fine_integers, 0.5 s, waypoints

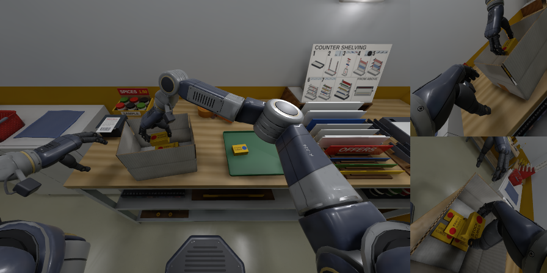R 481 185 164, 10 -7 -99, -17 98 -9, 65, tips 15 8 125, 24 88 125, 6 88 125, -10 43 56, -22 41 51. L 383 381 177, 35 -13 -93, -87 32 -38, 84, tips 15 3 125, 21 -96 125, 4 -96 126, -13 -97 122, -28 -97 106. Base. Head 0 47. Camera 112 3 567, 67 0 -74, 0 -100 0
48083,18543,16415,-2621,30355,-1202,6492,1514,764,12451,2372,8758,12548,638,8753,12529,-990,4279,5594,-2169,4135,5100,38278,38146,17718,-16531,23649,-4630,8354,1490,258,12452,2106,-9593,12520,422,-9600,12553,-1252,-9662,12195,-2757,-9690,10618,0,0,0,6,8282

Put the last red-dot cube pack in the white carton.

48042,18525,9157,-2649,30342,-1194,5003,1554,1790,12438,2289,8322,12564,625,8186,12437,-1002,4306,5575,-2102,4039,5172,38271,38082,17758,-16644,23593,-4587,8326,1496,217,12450,2097,-9527,12510,430,-9582,12530,-1247,-9622,12188,-2743,-9673,10655,25,-82,-3,75,8308
